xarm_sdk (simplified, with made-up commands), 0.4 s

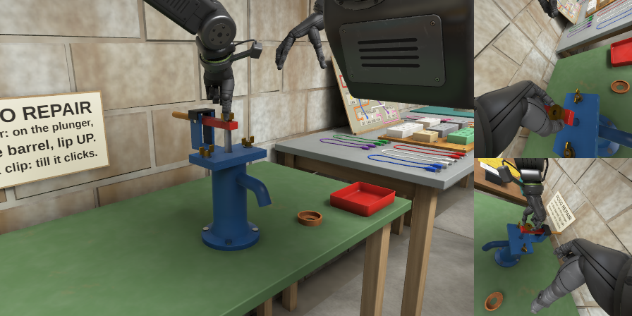R 457 -140 392, 0 0 -100, 66 75 0, 81, tips 13 -10 103, 18 89 104, 3 90 105, -11 90 102, -24 88 86. L 477 55 293, -1 0 -100, -82 58 1, 13, tips 13 -22 104, 13 -58 105, 6 -38 53, -8 -34 48, -18 -34 44. Base. Camera -193 462 414, 81 -52 -27, -55 -84 -2
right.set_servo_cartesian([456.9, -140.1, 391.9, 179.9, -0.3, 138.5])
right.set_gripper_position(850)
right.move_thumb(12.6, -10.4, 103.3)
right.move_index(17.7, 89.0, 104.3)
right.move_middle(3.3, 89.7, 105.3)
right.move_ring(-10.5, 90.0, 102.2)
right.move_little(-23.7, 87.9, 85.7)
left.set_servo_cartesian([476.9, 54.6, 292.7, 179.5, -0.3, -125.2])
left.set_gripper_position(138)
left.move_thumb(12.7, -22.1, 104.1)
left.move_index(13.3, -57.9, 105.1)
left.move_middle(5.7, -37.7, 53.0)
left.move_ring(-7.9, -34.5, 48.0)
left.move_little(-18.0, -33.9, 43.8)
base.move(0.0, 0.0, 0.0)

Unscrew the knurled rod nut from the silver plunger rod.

right.set_servo_cartesian([456.8, -140.7, 391.8, 179.9, -0.2, 138.5])
right.move_thumb(12.5, -10.3, 103.3)
right.move_index(17.8, 89.0, 104.3)
right.move_ring(-10.6, 89.9, 102.2)
right.move_little(-23.7, 87.8, 85.8)
left.set_servo_cartesian([477.9, 53.3, 292.8, 179.9, -0.1, -67.6])
left.set_gripper_position(0)
left.move_thumb(14.4, -37.8, 99.8)
left.move_index(14.9, -41.1, 100.7)
left.move_middle(5.7, -37.3, 53.6)
left.move_ring(-8.4, -35.0, 47.4)
left.move_little(-17.9, -34.8, 42.9)
base.move(0.0, -0.2, 0.0)
